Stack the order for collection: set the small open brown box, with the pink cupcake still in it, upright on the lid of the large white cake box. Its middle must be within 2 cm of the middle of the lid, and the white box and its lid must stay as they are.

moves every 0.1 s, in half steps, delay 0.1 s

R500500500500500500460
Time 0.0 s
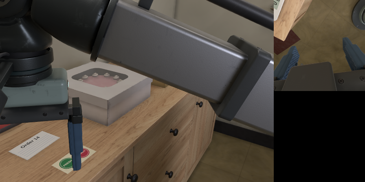C522 R471554320500600500597500526094e494505321

R503500512500498500460
R506502532500494500460
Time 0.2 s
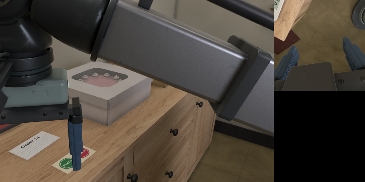C522 R471554320500600500597500526093e494505321

R513502559500492500460
R518504583500492500460
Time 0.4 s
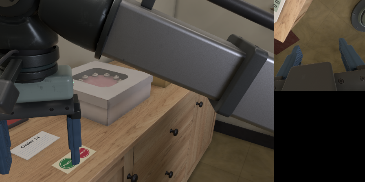C522 R472554325500600500596500528075e495505323

R521504597500492500468
R523506605500492500500
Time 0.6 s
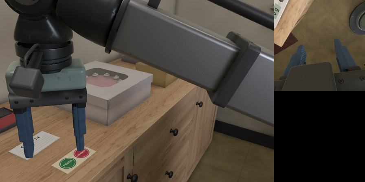C522 R474555335500600500595500531057e497506331

R523504607500492500500
R523504607502490500500
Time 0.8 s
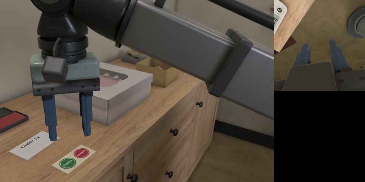C522 R477555347500600499594500534039e499506341

R523504607502490500500
R523506607500492500500
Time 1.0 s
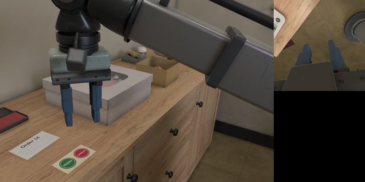C522 R479556358500600500593500538038e502507351

R523506605500492500500
R523506605502490500500
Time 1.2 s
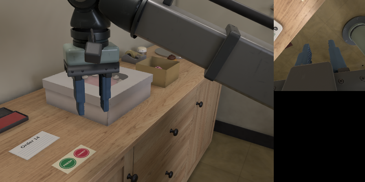C522 R482556370500600499591501541038e504507361

R523504605502490500500
R523504609502490498500
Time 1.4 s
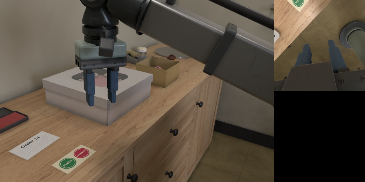C522 R485557381499600500590501544038e506508371

R523506607502490498500
R523506609500488500500
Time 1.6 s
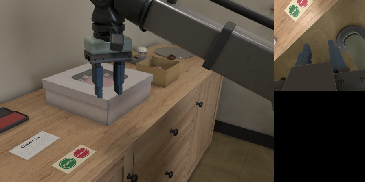C522 R487557393500600500588500548038e508508381

R523504603500488500500
R523504609502490500500
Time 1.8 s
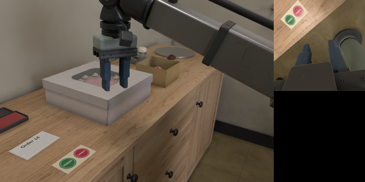C522 R490558405500600499586501552038e510509392

R523504605502490500500
R525506609500490500500
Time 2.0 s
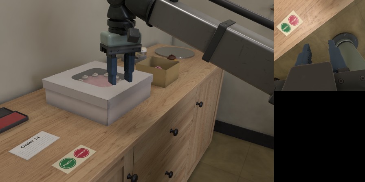C522 R492558417500600500584500555038e512509402

R523506607500490500500
R523504607502488500500
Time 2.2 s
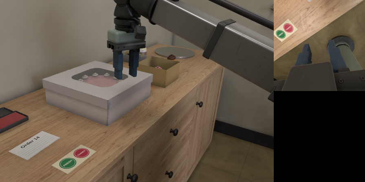C522 R495559428500600499581501558038e514509412

R523504607502488500500
R523506609500490498500
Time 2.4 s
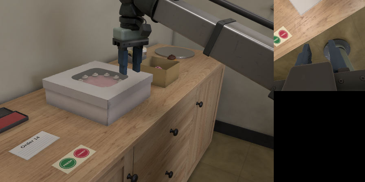C522 R498559440499600500579501562038e516509423

R523506607500490498500
R525504609502490500500
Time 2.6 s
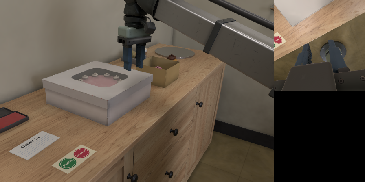C522 R500560452500600499576500565038e518510433

R523504603502490500500
R523506605500490500500
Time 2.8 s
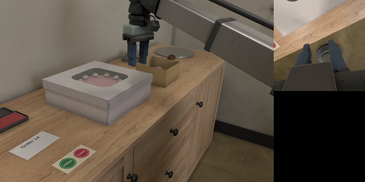C522 R503561463500600500574500568038e520510444

R523506607500488500500
R523504607502490500500
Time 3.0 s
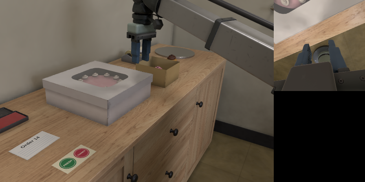C522 R506561475500600499571501571038e522510455

R523504609502490500500
R523504607500490500500
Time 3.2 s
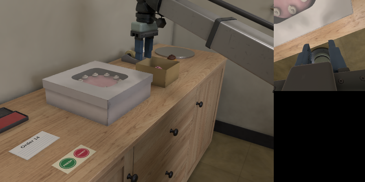C522 R508562487500600500568500573038e523511466

R523504605500490500500
R523504607502490500500
